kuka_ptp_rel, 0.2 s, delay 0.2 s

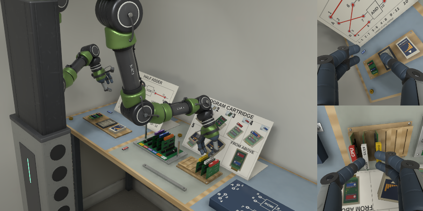R joints 8 7 80 -36 -80 -92, 512 -339 929, 6 6 -100, 1 100 6, 17, tips 0 -17 145, 12 16 147, -12 17 147. L joints 24 -11 120 23 -105 20, 466 327 1073, 65 13 -75, -50 -67 -56, 37, tips 0 28 146, 12 -26 147, -12 -26 147. Torso joints 839. Base. Camera -629 -1091 1754, 66 63 -41, 70 -71 5

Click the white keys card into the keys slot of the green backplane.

R: PTP_REL {A1 -0.03, A2 0.17, A3 -0.35, A4 -0.16, A5 -0.02, A6 0.11}
R: GRIP(16.6)
L: PTP_REL {A1 -0.15, A2 0.08, A3 -0.09, A4 -0.05, A5 0.03, A6 0.13}
L: GRIP(36.6)
